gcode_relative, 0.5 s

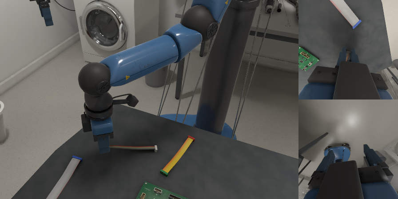R 576 -331 988, 0 0 -100, 0 -100 0, 94. L 563 299 853, 3 -1 -100, -19 -98 0, 16. Base. Camera 662 767 1404, -35 -68 -64, -89 45 1

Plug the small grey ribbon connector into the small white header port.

T2 G91 G1 X-17.7 Y51.7 Z4.4 A0.3 B0.6 C20.0 S0.5
